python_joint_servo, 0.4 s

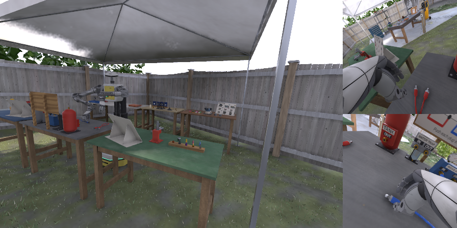R joints 54 47 -84 121 -160 73 -78, 465 -93 39, -2 15 -99, 100 -2 -2, 29, tips 15 29 135, 25 73 135, 6 74 136, -11 43 71. L joints 62 64 -64 123 -133 104 -49, 539 270 223, 17 -10 -98, -50 -87 0, 28, tips 15 -29 134, 25 -73 135, 7 -73 135, -11 -43 71. Torso joints 834. Base. Camera 1855 1883 586, -90 -40 -19, -41 91 4
right.servo_j([0.943, 0.814, -1.463, 2.116, -2.798, 1.280, -1.362])
right.gripper.move(0.029)
right.move_thumb(0.015, 0.029, 0.135)
right.move_index(0.025, 0.073, 0.135)
right.move_middle(0.006, 0.074, 0.136)
right.move_ring(-0.011, 0.043, 0.071)
left.servo_j([1.087, 1.124, -1.123, 2.155, -2.322, 1.813, -0.852])
left.gripper.move(0.028)
left.move_thumb(0.015, -0.029, 0.134)
left.move_index(0.025, -0.073, 0.135)
left.move_middle(0.007, -0.073, 0.135)
left.move_ring(-0.011, -0.043, 0.071)
torso.move(0.834)
base.move(0.000, 0.000, 0.000)

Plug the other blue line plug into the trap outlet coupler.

right.servo_j([0.913, 0.776, -1.483, 2.060, -2.838, 1.260, -1.362])
right.move_index(0.026, 0.073, 0.135)
right.move_ring(-0.010, 0.044, 0.070)
left.servo_j([1.087, 1.124, -1.123, 2.155, -2.322, 1.812, -0.853])
left.move_thumb(0.015, -0.028, 0.134)
left.move_index(0.026, -0.074, 0.136)
